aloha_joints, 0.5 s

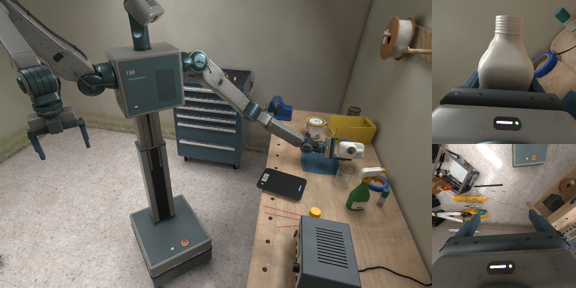R joints -11 146 120 -42 55 -160, 451 -377 1337, 0 0 -100, 0 100 0, 110. L joints 21 41 36 -136 -29 -62, 632 834 1013, 80 58 13, 39 -35 -85, 85. Torso joints 911. Camera 1218 -298 1768, -72 41 -55, 50 87 0
[0.367, 0.721, 0.627, -2.377, -0.503, -1.074, 0.77, -0.199, 2.555, 2.087, -0.726, 0.958, -2.801, 1.00, 0.911]

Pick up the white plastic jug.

[0.391, 0.718, 0.565, -2.570, -0.559, -1.271, 0.74, -0.197, 2.552, 2.088, -0.729, 0.960, -2.799, 1.00, 0.911]
